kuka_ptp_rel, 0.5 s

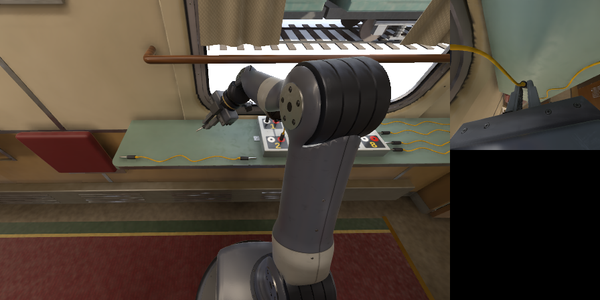R joints -10 29 80 41 65 48, 528 218 70, 7 61 -79, -79 -45 -42, 13. Torso joints 299. Base. Head 0 50. Camera 18 154 521, 65 0 -76, 0 -100 0

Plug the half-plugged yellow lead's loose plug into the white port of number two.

PTP_REL {A1 -1.84, A2 -10.19, A3 8.13, A4 -10.49, A5 -10.65, A6 -7.22}
GRIP(0.4)
